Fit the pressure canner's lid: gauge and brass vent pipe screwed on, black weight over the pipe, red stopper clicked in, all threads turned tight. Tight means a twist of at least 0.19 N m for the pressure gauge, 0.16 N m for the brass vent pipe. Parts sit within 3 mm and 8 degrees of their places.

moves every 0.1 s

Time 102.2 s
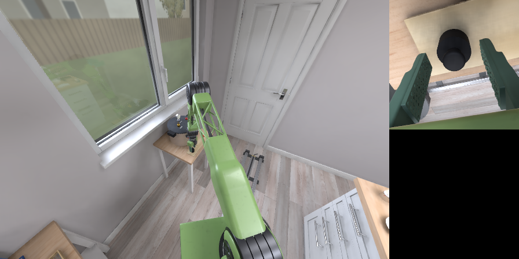C540 R494750469500600500551500586058e504578430 E492541

R500519500
R500514500
R500507500
R500502500
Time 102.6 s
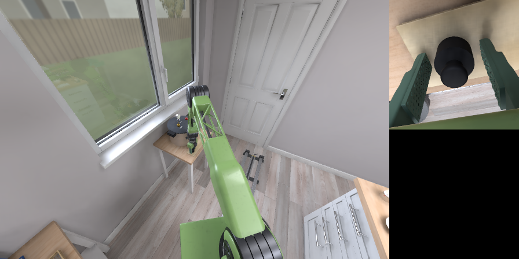C540 R494755469500600500551500586058e503584431 E492541

hold
hold
R500500500500500500460
R500500500500500500460
R500500500500500500460
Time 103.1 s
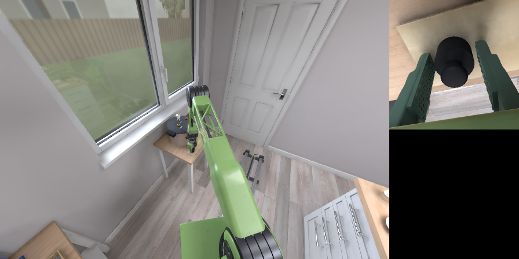C540 R494755469500600500551500586042e503584431 E492541

R500500500500500500460
R500500500500500500490
R500500500500500500490
R500499500500500500490
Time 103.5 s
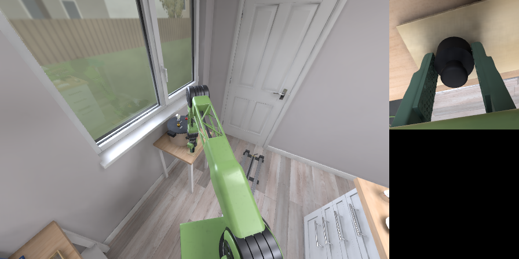C540 R494755469500600500551500586039e503584431 E492541

R500491500
R500480500
R500468500
R500459500
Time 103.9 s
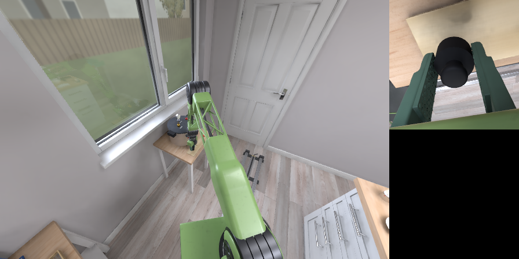C540 R494746469500600500551500586039e504577429 E492541

R500451500
R500448500
R500447500
R500447500
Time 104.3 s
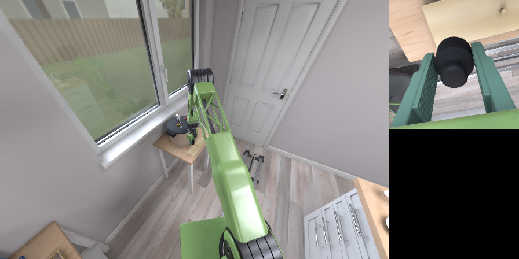C540 R494723469500600500551500586039e506558422 E492541

R499446502
R496447504
R492449508
R487452513
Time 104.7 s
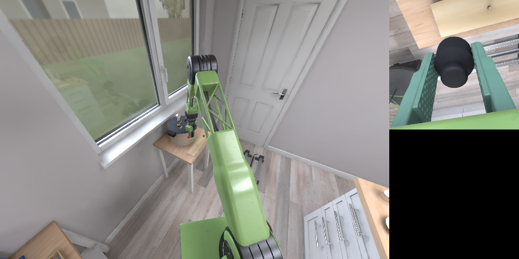C540 R491701472500600500551500586039e507541413 E492541

R480458520
R474465526
R468474532
R466482535
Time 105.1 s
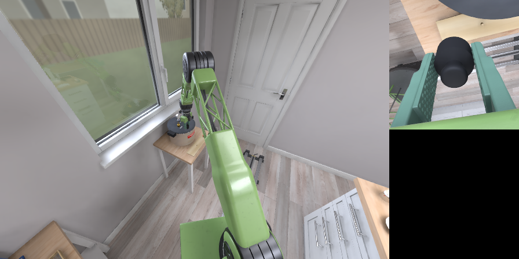C540 R479687484500600500551500586039e503537409 E492541

R464491537
R464497537
R467499534
R471500529
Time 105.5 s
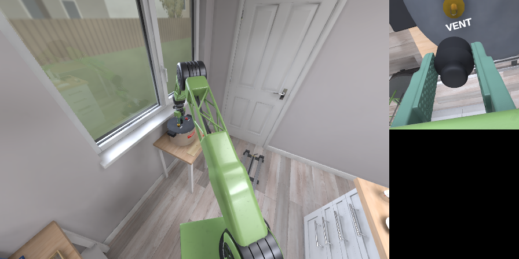C540 R465685498500600500551500586039e495548413 E492541

R478500522
R485500515
R494500508
hold
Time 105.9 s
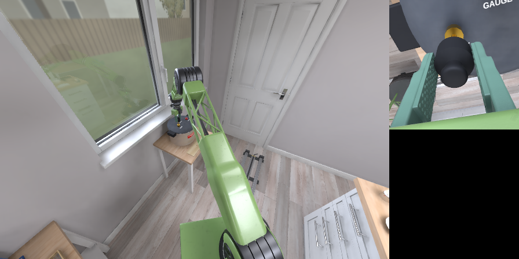C540 R459685504500600500551500586039e491555416 E492541

R500499500
hold
hold
hold
R500505500
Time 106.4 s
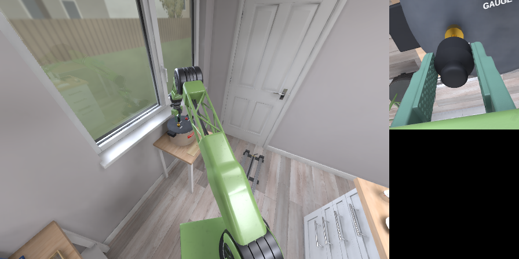C540 R459685504500600500551500586039e491555416 E492541

R500510500
R500512501
R500511500
R500511500
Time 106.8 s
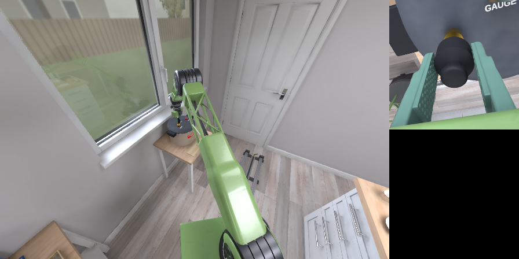C540 R459689504500600500551500586039e491557417 E492541

R500513500
R500513500
R500511500
hold
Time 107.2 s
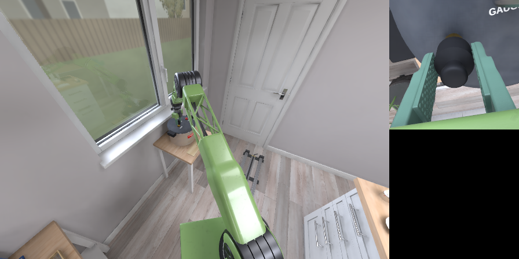C540 R459695504500600500551500586039e490561418 E492541

R500502500
R500501500
hold
R500501500500500500515
hold
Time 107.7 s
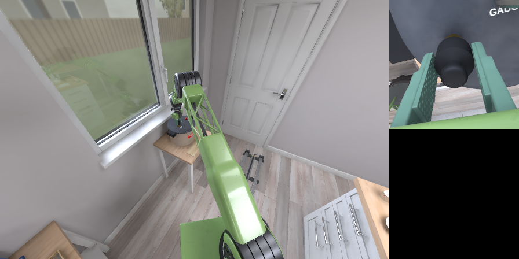C540 R459695504500600500551500586043e490561418 E492541

hold
hold
hold
hold
R500491500
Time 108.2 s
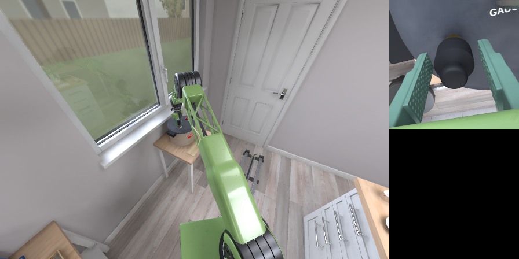C540 R459695504500600500551500586054e490561418 E492541

R500480500
R501470500
R502467500
R507475501
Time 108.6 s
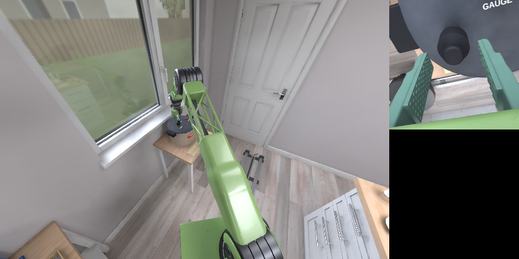C540 R459684504500600500551500586054e492554415 E492541

R514485502499500500490
R523500505
R531511506500500500500
R539519506
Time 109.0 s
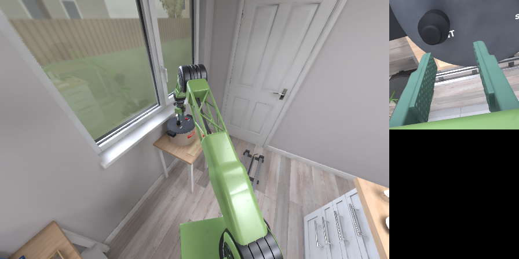C540 R469683506500600500551500586044e497552417 E492541

R545523507
R548524508
R548524509
R548524508
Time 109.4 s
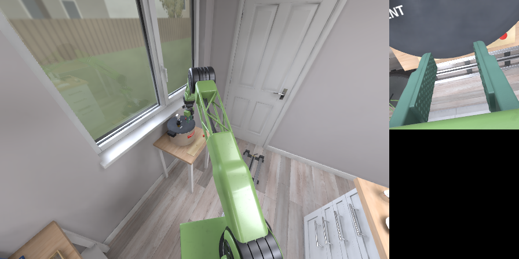C540 R489693509500600500551500586044e509557422 E492541

R548525508
R548525508
R548524508
R545528508
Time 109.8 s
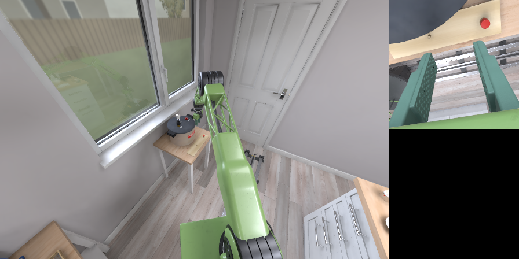C540 R509703513500600500551500586044e522564428 E492541

R542533509
R536538509
R530543509
R521548509
